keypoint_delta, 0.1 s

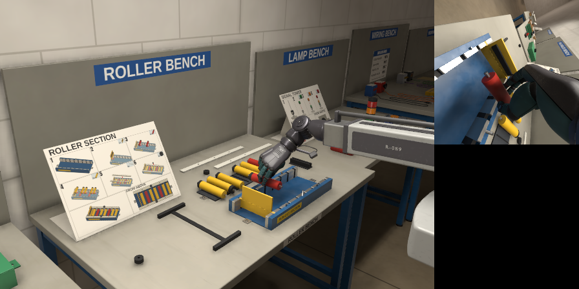R 182 611 1262, -31 90 29, -68 0 -73, 25, tips 15 27 122, 24 68 123, 6 66 123, -8 29 64, -17 31 57. Base. Camera 704, 0 35 94, 100 -1 0

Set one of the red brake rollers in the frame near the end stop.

R516508469491502489511502510t503529488i498484496m499486495r500500499l500500501 B500500500
